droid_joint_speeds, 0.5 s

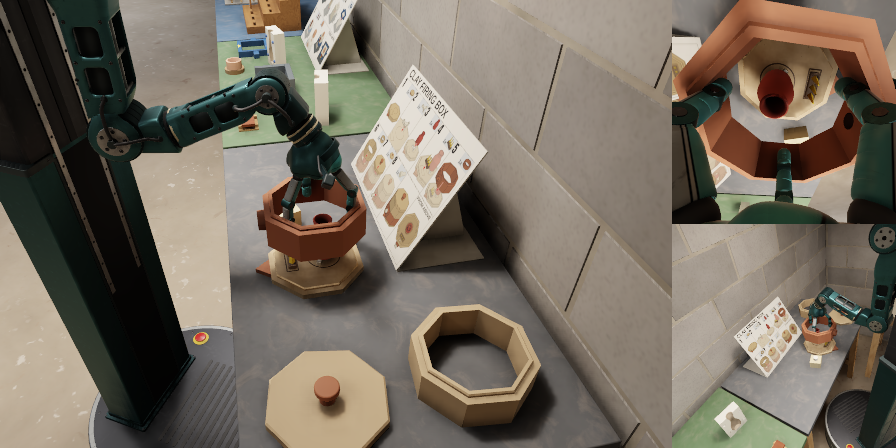R joints -23 -10 120 -10 -72 -164, 365 101 145, -1 1 -100, -99 -12 0, 119, tips 0 -68 153, 59 34 156, -58 33 156. Torso joints 806. Base. Camera 668 -616 725, -27 74 -62, 94 34 -1

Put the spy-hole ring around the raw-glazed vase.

[0.02, -0.04, -0.43, 0.00, 0.48, 0.02, 0.00, 0.000, 0.000, 0.000, 0.000, 0.000, 0.000, 0.000, 0.000, 0.000, 0.000, 0.000, 0.000, 0.000]
